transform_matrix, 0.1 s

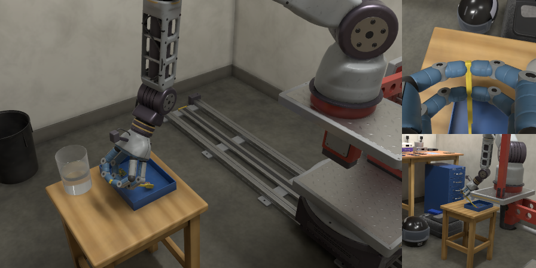R 846 -253 558, 63 14 -76, 21 -98 0, 2, tips 18 -9 130, 18 9 130, -18 9 130, -18 -9 130. Camera 1126 491 1255, -49 -66 -57, -80 59 0
matrix: 0.746 0.214 0.631 0.846 0.164 -0.977 0.137 -0.253 0.646 0.001 -0.764 0.558; gripper: 0.002; thumb: 0.018 -0.009 0.130; index: 0.018 0.009 0.130; middle: -0.018 0.009 0.130; ring: -0.018 -0.009 0.130

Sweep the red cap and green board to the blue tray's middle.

matrix: 0.741 0.243 0.626 0.851 0.187 -0.970 0.156 -0.264 0.645 0.001 -0.764 0.558; gripper: 0.000; thumb: 0.018 0.008 0.116; index: 0.018 -0.019 0.105; middle: -0.018 -0.018 0.107; ring: -0.018 0.019 0.106
